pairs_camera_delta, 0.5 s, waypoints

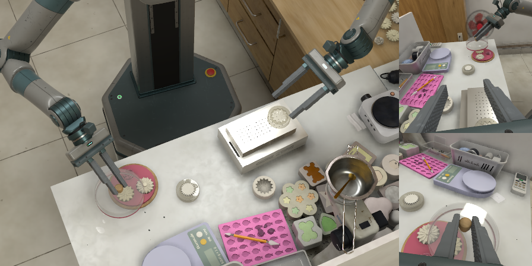R -232 154 1844, 54 81 22, -73 58 -35, 23. L 243 -82 1832, -74 65 18, -55 -74 40, 70. Base. Camera 2545, 2 -49 -87

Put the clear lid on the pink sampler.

R: position x=+32 y=-37 z=+41 rotation rx=+0.1 ry=+0.1 rz=-0.3 grip=-6 | L: position x=+0 y=+0 z=+0 | base forward=+0 left=+0 turn_left=+0.0
